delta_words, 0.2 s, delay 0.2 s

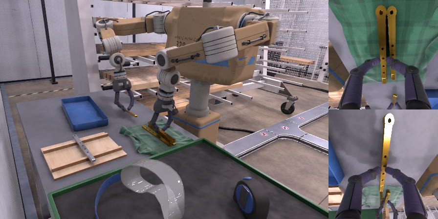R -167 420 1034, 20 97 -16, 80 -7 60, 7, tips 0 -12 144, 0 11 145. L 6 430 846, -8 99 12, -83 0 -55, 12, tips 0 15 146, 0 -14 146. Base. Camera 459, 2 37 93, 100 -5 0

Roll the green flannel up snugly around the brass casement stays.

R up 4 tipaway 0 close 7t500509496i500484492 L right 1 down 2 tipaway 0 open 5t500503500i500498500 B500500500
